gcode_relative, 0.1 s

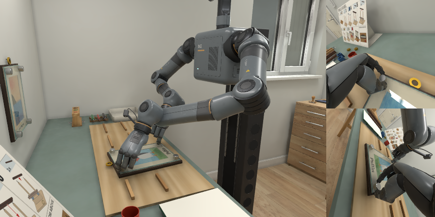R 386 6 46, 29 -11 -95, 59 81 8, 9, tips 16 29 123, 25 65 125, 6 44 74, -13 40 66. L 592 188 43, 19 -23 -95, -61 -79 7, 10, tips 17 -28 123, 25 -64 125, 6 -44 75, -13 -40 66. Base. Camera 735 886 425, -38 -89 -23, -92 39 0

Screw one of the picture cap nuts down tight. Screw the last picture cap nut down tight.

T1 G91 G1 X-0.5 Y0.8 Z0.8 A-0.3 B-1.6 C3.6 S6.7
T1 M100 (thumb) 0.2 -1.3 0.1
T1 M100 (index) -0.1 1.5 0.2
T2 G91 G1 X-1.2 Y-0.1 Z-0.3 A-0.7 B-0.9 C3.5 S7.0
T2 M100 (thumb) 0.2 1.8 0.1
T2 M100 (index) 0.0 3.1 0.2
